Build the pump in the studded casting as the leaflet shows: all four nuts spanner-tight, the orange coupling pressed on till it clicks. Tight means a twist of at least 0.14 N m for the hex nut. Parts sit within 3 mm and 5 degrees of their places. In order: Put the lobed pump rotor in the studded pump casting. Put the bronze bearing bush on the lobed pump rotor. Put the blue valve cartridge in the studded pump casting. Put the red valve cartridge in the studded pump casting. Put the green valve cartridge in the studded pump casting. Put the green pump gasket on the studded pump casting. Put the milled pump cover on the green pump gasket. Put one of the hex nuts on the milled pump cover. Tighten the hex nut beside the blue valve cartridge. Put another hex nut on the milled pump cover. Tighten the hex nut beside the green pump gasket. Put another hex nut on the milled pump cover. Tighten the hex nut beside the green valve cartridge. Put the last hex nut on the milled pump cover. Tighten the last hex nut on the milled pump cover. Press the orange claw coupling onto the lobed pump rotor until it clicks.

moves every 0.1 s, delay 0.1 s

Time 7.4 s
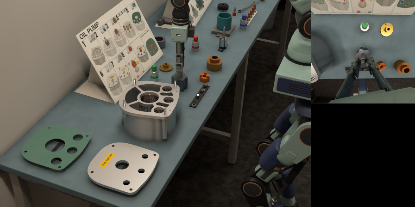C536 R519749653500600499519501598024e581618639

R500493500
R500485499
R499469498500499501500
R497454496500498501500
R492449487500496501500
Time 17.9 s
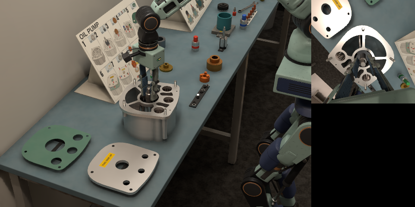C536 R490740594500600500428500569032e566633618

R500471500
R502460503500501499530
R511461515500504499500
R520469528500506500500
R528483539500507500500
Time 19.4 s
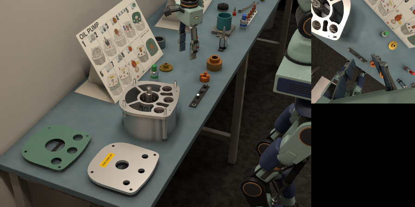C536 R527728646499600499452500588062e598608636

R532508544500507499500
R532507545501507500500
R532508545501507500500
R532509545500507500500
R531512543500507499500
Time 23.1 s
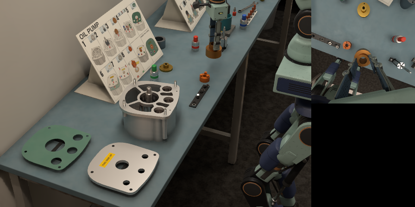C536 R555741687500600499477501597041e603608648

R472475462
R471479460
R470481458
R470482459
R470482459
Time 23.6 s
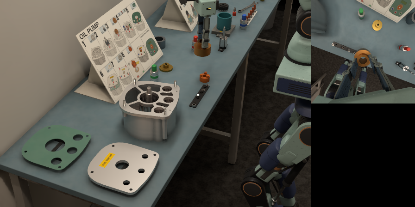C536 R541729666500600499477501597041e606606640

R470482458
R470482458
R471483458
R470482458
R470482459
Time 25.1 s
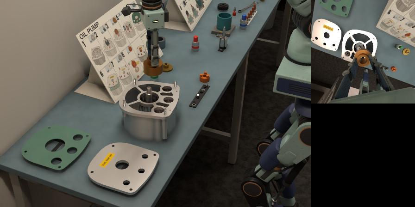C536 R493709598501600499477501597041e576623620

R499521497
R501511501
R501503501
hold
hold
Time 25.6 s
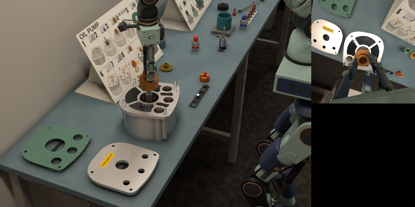C536 R490719595500600499477501597041e572626618

hold
R501500500
R501505500
R501509500
R501511501
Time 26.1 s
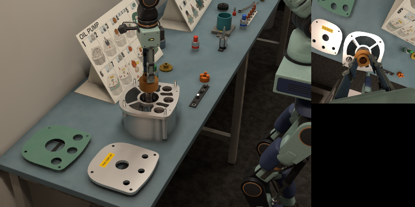C536 R490722594500600499477501597041e572627617

R501510501
R501507500
R500507500
R501509500501500500500
R501508500
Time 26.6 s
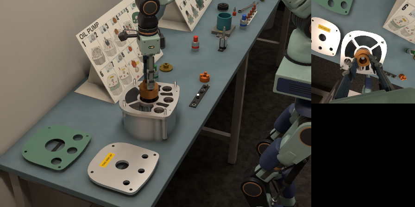C536 R490729594500600499477501597041e570628617

R500506500
R500505501
R501504501
R501501501
hold
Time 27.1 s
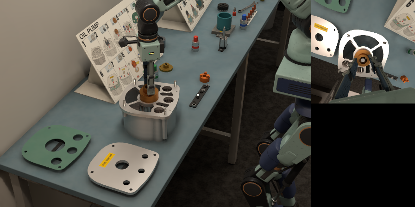C536 R490734594500600499477501597041e569630617

hold
R500501501
R500507501
R500510501
R501509501
R501506501
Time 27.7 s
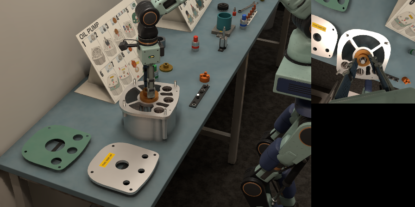C536 R490737594500600499477501597041e567631616

R501503500
R500500500
hold
hold
R501500501500500500510
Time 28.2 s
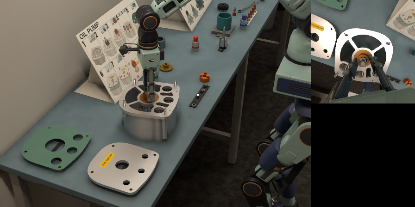C536 R490740594500600499477501597041e567632616

R501500501500500500508
R501501500
hold
R500497499
R500490500
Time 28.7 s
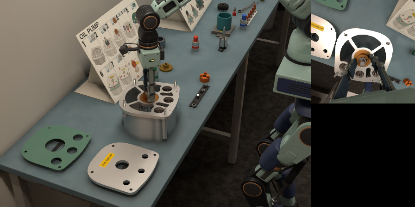C536 R490740595500600499477501597049e567632616

R501478501
R501465501500501500500
R506459509500504500489
R514462523500509500500
R522474537500512500500
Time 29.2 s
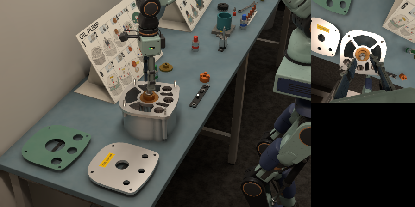C536 R491727596500600499480501598047e571627618

R527488545500513499500
R529498548500513499500
R530502548500513499500
R530503548500513500500
R529503549501512500500
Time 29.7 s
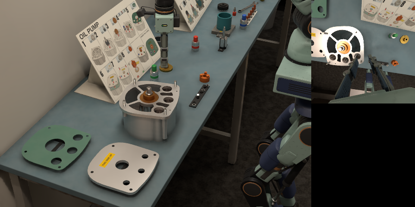C536 R505720619499600499503501600038e586615627

R529503548501511499500
R529503547500512499500
R528503547500512499500
R529503547500512499500
R529503548501512499500
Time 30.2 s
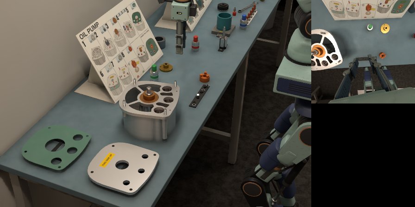C536 R521722645499600499526501597038e597609634

R529503548501512500500
R529503548500512500500
R530503548500512499500
R530503548501512499500
R529503548501512500500
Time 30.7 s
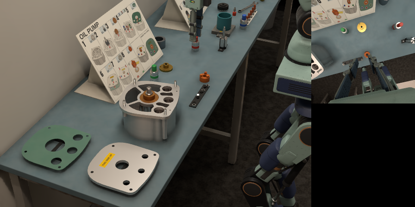C536 R536724671499600499547502588038e604607640

R528503547500511500500
R528504547500511499500
R529504549501512499500
R529503548501512500500
R529503548501512500500e494505514
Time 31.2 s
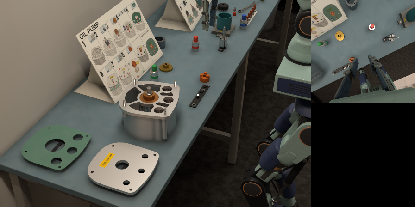C536 R552726697499600499565501576038e605607647

R529503548501512500500
R528503546500512499500
R529503547500512499500
R528504547501512500500
R529503548501512500500
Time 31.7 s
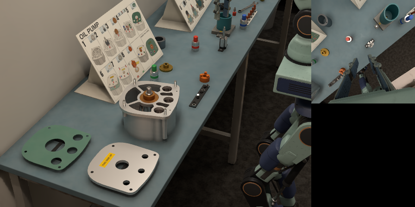C536 R568727723499600499580502560038e601611657

R529503548501512500500
R529504547501512500500
R530503548501512500500
R529503549501512500500
R529504548501512500500
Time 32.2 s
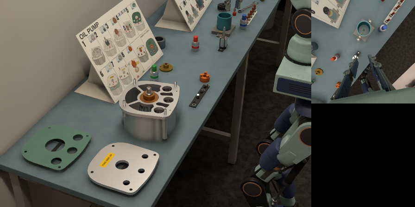C536 R583729749499600499592501540038e599619673

R528505547501512500500
R528509546501513500500
R527517545501514500500
R522527536501512500500
R515536524501510500500
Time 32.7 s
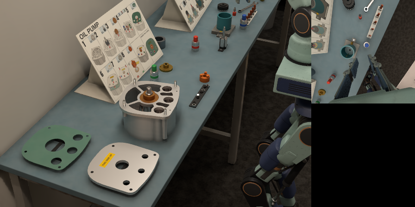C536 R598733775499600499599501517038e601634693

R507535512501506500500
R502526504
R499514501
R499506499
hold
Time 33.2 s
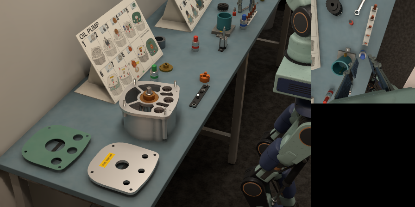C536 R603748782499600499600501507038e602644702

hold
hold
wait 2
R500501500
R499501500
hold
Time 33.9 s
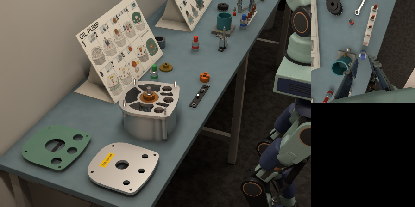C536 R603749782499600500600501507038e602644701

hold
hold
R501504500500501500500
R501509500
R500516499e496507503
R500520500e495509504
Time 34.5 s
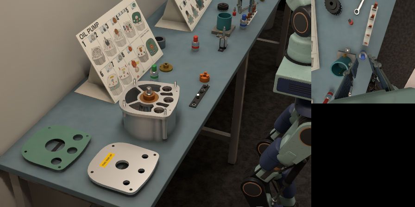C536 R602751782499600500600501506038e602645702

R500517500
R501511500500500500472
R500505500
hold
R500501500
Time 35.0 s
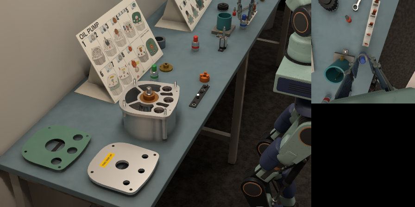C536 R603758782499600500600501506030e600648704

hold
hold
hold
hold
R500494500
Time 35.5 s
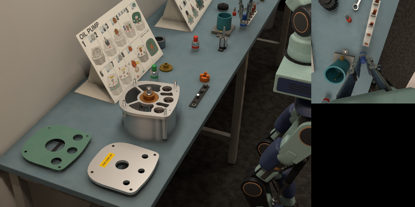C536 R602758782499600500600501506019e600648704

R500485500
R499470500
R499456499
R496449492
R492451483
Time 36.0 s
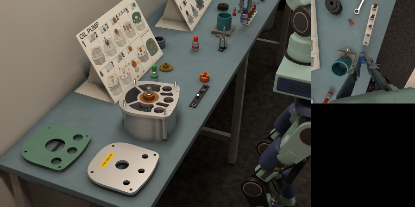C536 R602747782499600500600501507019e601642701

R485459471500500500500
R480468461
R477478455
R475486452
R475492451
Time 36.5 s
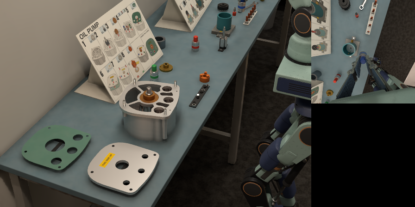C536 R594727765499600501600501506019e599625683

R476494451
R475494451
R475494451
R474494450
R474494450
